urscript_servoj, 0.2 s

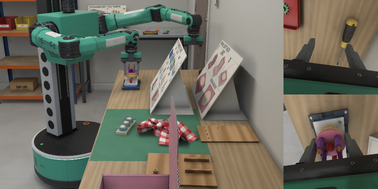R joints 89 20 -87 100 89 -92 -46, 540 -4 62, -1 0 -100, 81 59 0, 59. L joints 104 36 -106 64 103 -88 150, 742 328 123, -1 1 -100, 83 56 0, 68. Torso joints 468. Base. Camera 1679 -1422 582, -57 75 -34, 80 60 -1
servoj([1.5452, 0.3425, -1.5256, 1.7419, 1.5564, -1.6089, -0.8067]) # right
rq_move(118) # right
servoj([1.8145, 0.6287, -1.8558, 1.1098, 1.8049, -1.5404, 2.6189]) # left
rq_move(96) # left
set_torso([0.468])
set_base([0.000, 0.000, 0.0000])

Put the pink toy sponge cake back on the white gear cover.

servoj([1.5354, 0.3472, -1.5319, 1.7400, 1.5447, -1.6017, -0.8142]) # right
rq_move(140) # right
set_base([0.000, 0.000, 0.0002])
